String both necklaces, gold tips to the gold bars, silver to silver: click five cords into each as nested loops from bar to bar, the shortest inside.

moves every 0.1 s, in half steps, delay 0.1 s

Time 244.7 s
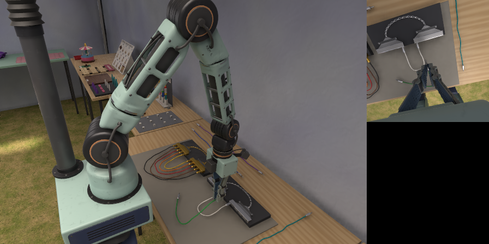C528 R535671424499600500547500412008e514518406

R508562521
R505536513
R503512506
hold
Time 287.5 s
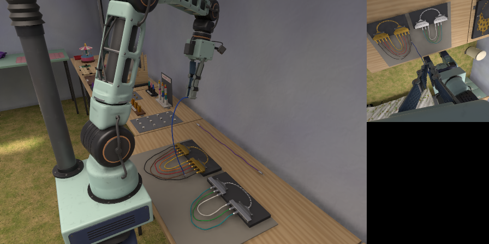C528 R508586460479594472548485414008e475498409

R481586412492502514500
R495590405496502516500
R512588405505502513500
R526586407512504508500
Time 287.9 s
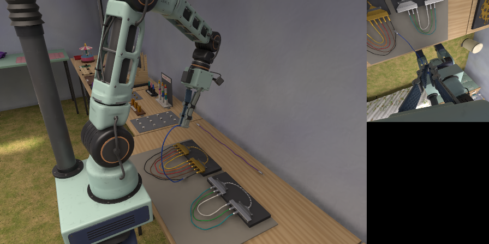C528 R505608438468589469549487414008e478498406

R539582413518504501500
R549582420524504495500
R558582428525502488500e527504468
R567582436522500482500
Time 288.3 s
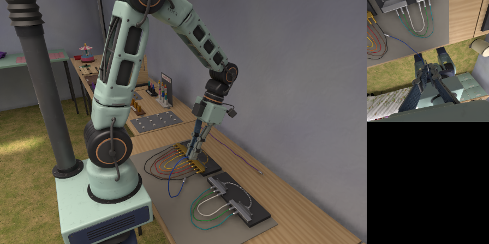C528 R513624422467593483546500411008e483499400

R573580447517500475500
R575582460516500471500
R575586474513500468500
R574592487510500468500
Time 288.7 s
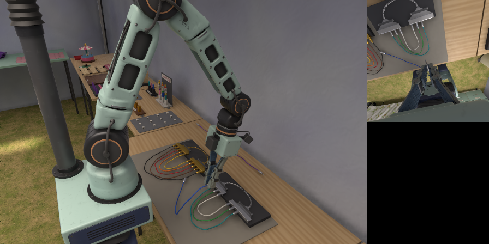C528 R529643410484599496546503411008e494503397

R560602506506500476500
R541610521504500484500
R527612530501500490500
R517600532
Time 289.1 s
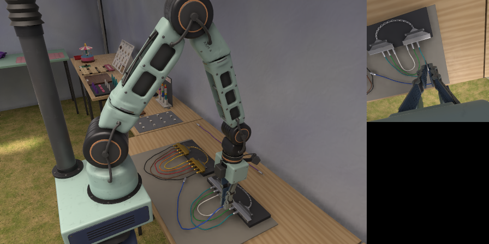C528 R540666412498600500546500411008e513516403

R510574525
R505544518501500499500
R502520510
hold
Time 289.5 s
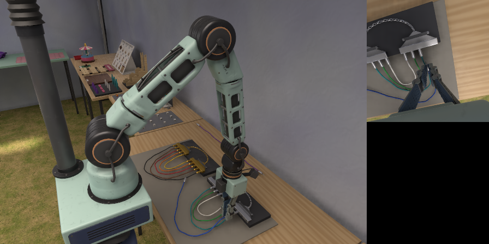C528 R542680416500600500547500411008e521525409

hold
R500500500
R501502499
R510504498
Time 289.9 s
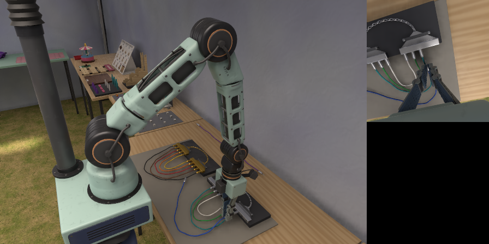C528 R542680416500600500547500411008e521526409

R521508498
R531510496
R534512496
R530508500
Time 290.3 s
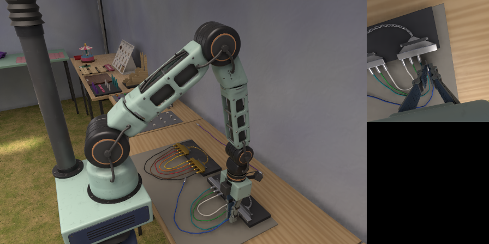C528 R549683415500600500546500411008e524529407

R521504506
R519500509
R517500511
R520500510503500497500
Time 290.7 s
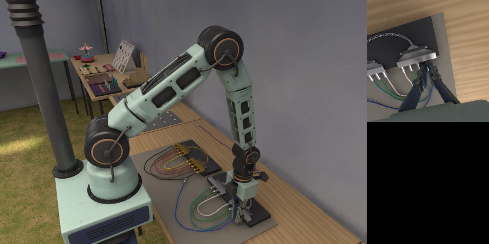C528 R552683417499600500547500412008e525530407

R523498513503500494500
R526498513503500494500
R528498514503500494500
R525498512504500493500
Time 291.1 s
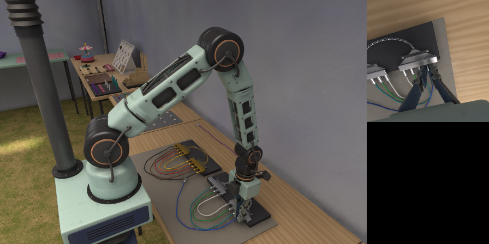C528 R554683417500600500547500411008e525531407

hold
R512498505501500496500
R500498500499500499500
R499500499500500500500
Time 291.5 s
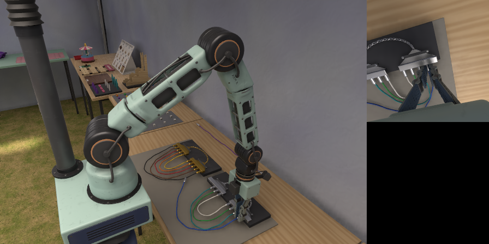C528 R554683418500600500547500412008e525531408

hold
hold
R499500499499500501510
R499500499499500501505
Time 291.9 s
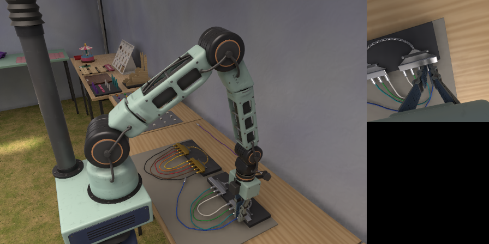C528 R554683418500600500547500412008e525531407

R499500499500500500500
hold
R500496500
R500484500
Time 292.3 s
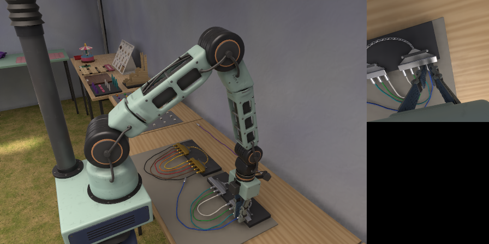C528 R553682417500600500547500412013e525530407

R496470504500498500503
R477458525500490500500
R455452551500482500500
R438458573500474500500
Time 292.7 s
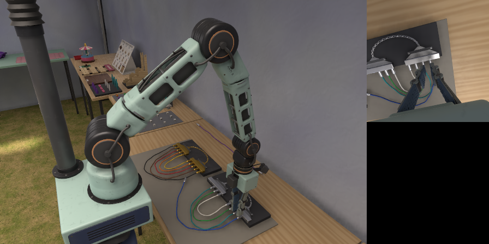C528 R548674423500600500553500415016e518523409

R429470584499470501500
R424480588499468501500
R423486590500466500500
R420494593500464500500
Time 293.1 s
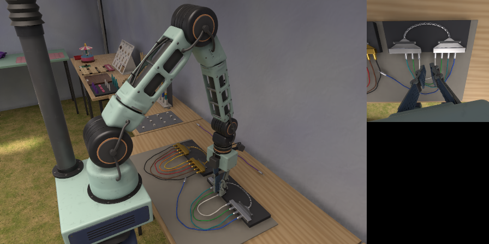C528 R532669442500600500572500431016e507518422

R422502591500466500500
R420512593501466501500
R423518590501466501500
R429520584501470501500
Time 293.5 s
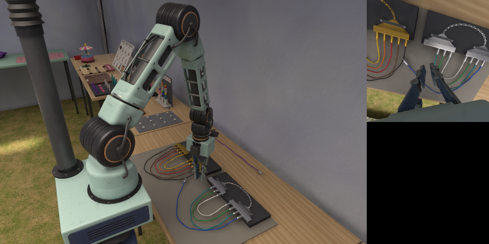C528 R515671462500600500587500452016e498519436

R434520578500472500500
R451514556500478500500
R470508535501488501500
R488504516501494501500
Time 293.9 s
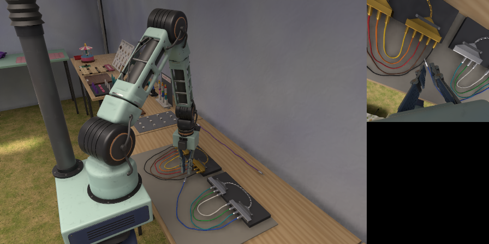C528 R504674476500600500594499466016e492523445

R496502504
hold
hold
R501508496
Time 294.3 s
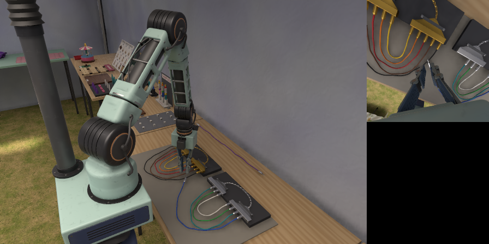C528 R504674476500600500595500467016e492523445

R501520493
R501534490500498500500
R502544489500496500500
R502540491
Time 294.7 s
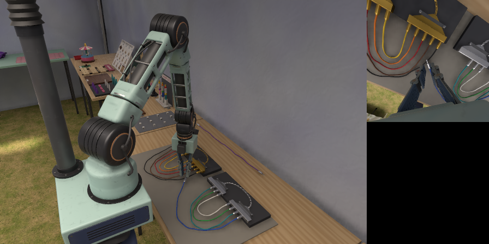C528 R504681474500600500595500469016e494528448

R501532493
R500524497
R500518500
R500510500
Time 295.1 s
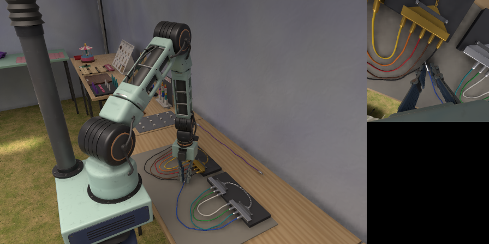C528 R504686473500600500595500469016e495532451

R500508500500500500484
hold
hold
hold
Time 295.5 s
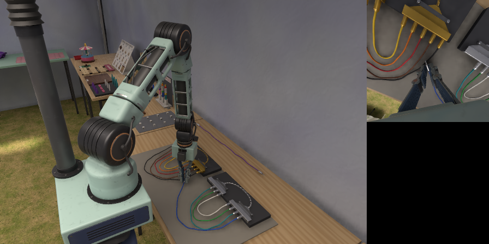C528 R504687474499600500595501469009e495532451

hold
hold
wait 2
R508490497499502499500
R512476492499510499500
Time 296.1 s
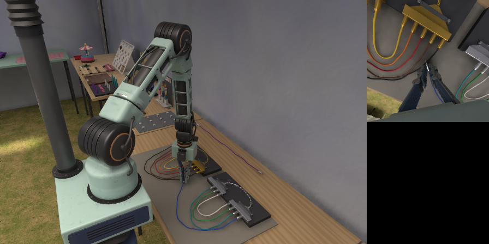C528 R504686473499600500595501469008e495532450

R526470480499538499500
R542474466500566500500
R552484458500578500500
R552492458500578500500
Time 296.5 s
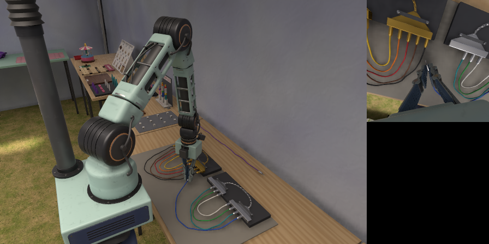C528 R511681468500600500579500438008e498527445

R540498469500562500500
R526500480499540499500
R512500490499520499500
hold
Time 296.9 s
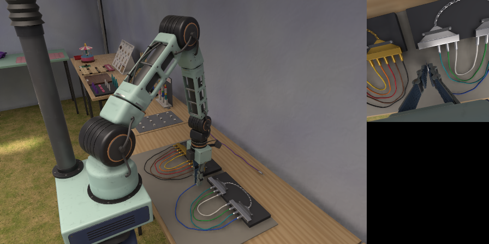C528 R519680462500600500547500412008e500527442

R501500499500500500500
hold
R501500501
R511504500499500504500
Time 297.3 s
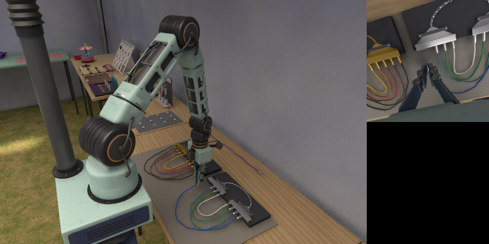C528 R519680462500600500547500412008e500527442

R524508498496500507500
R532512497495500509500
R534512499496500507500
R528508502499500504500
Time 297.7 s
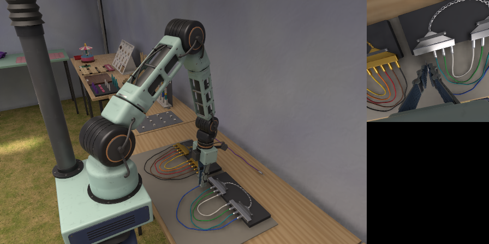C528 R524682461495600497547500412008e507531440

R522502509
R517500511
R514500508
hold
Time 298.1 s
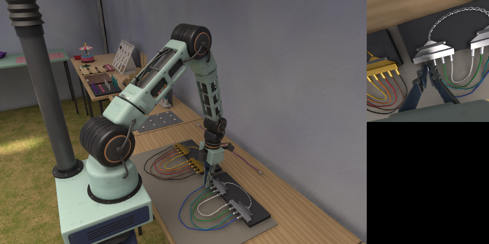C528 R528683462493600496547500412008e509533440

hold
hold
R507500504501500499510
R507500504501500499505
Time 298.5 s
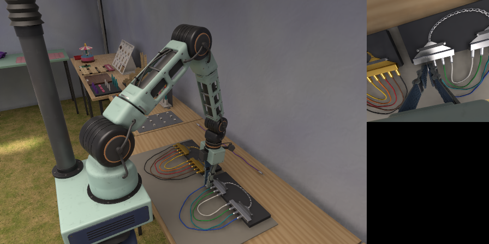C528 R530683463493600497547500412016e509533440

R501500501
hold
R499500499500500497500
R494500497503500494500
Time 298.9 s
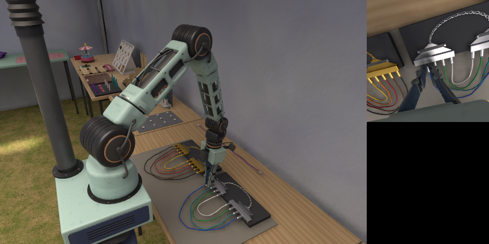C528 R530683463494600497547500412013e509533440

R491498498504500493500
R491498495505500491500
R493500496504500493500
hold
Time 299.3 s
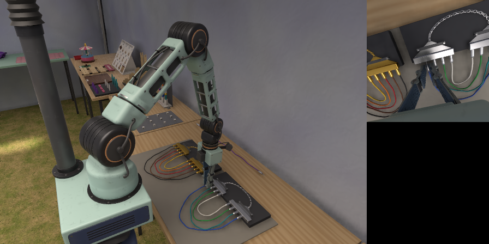C528 R528683462500600500547500412013e506530441

hold
hold
R500500500500500500487
hold
hold
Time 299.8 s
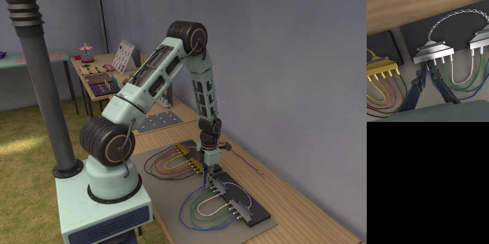C528 R528683462500600500547500412009e506530441

hold
hold
hold
R507500504
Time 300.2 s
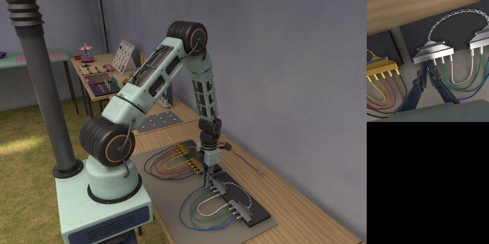C528 R528683462500600500547500412008e506530441

R517500511501500499500
R529500516504500496500
R530500517503500494500
R530498517504500493500
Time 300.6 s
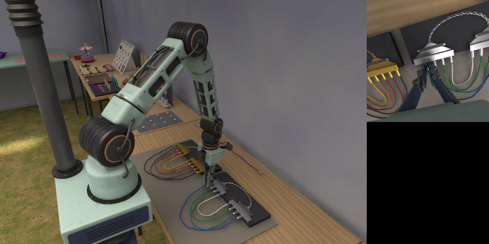C528 R529683463500600499547500412008e506531441

R529498516
R517498511504500496500
R501498501501500499500
R494498497500502500500
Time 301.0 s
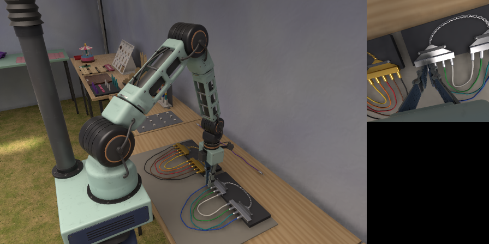C528 R530683463500600500547500412008e507531441

hold
hold
R494498497500500500510
R494498497500500500505
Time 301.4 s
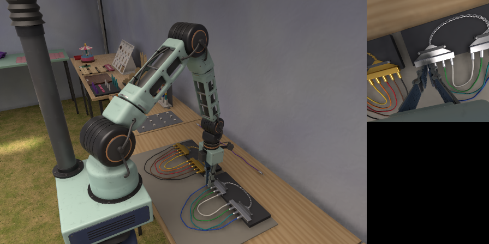C528 R530683463501600500546500411008e506531441

hold
hold
R491502495
R475500485
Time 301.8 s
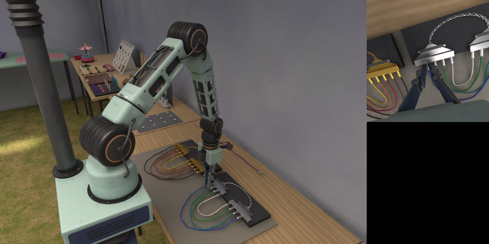C528 R529683463500600500546500411013e506531441

R472500486
R486500492
hold
hold
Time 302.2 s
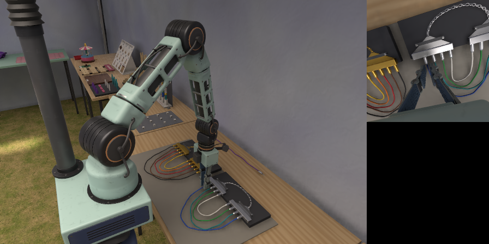C528 R525683461501600500546500411013e504530441

R500500500499498501487
hold
R500500500500500500500
hold
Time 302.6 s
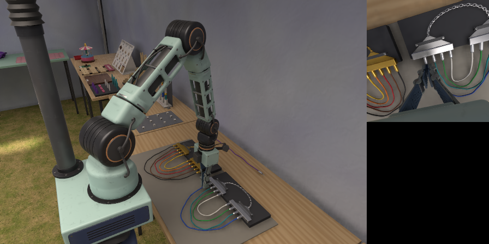C528 R525683461500600500547500412003e505530441

hold
hold
R503500500
R513498507503500497500
R525498515504500496500
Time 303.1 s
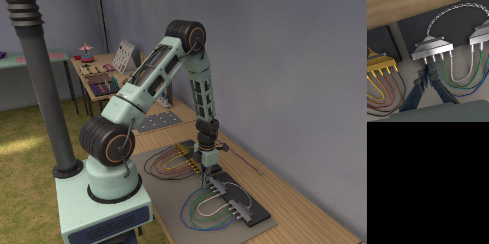C528 R525683460500600500547500412003e505530441

R535496518504500493500
R541496524507500490500
R542496525507502490500
R539496522
